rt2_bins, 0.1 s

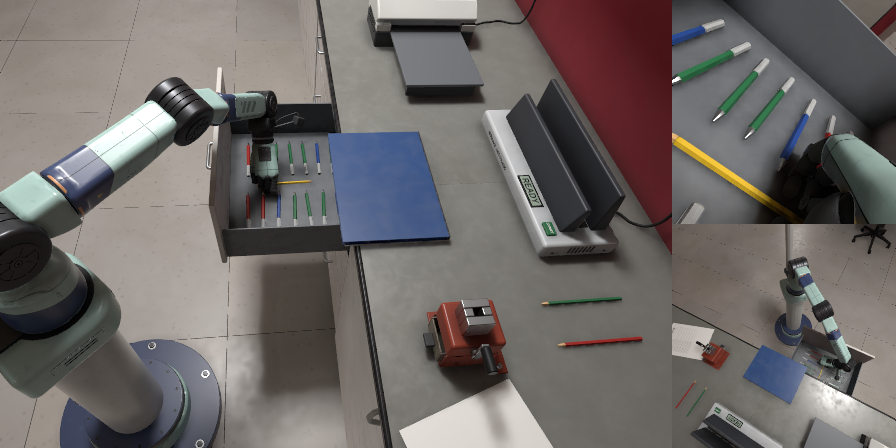R 632 14 -4, 0 0 -100, -68 -73 0, 8, tips 17 30 106, 18 63 108, 7 44 73, -10 39 63, -22 40 57. Camera 9 -635 1044, 49 33 -81, 63 -78 7

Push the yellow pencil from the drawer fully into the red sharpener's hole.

0 126 130 129 128 128 128 233 128 128 128 128 128 128 128 128 128 128 128 128 128 128 128
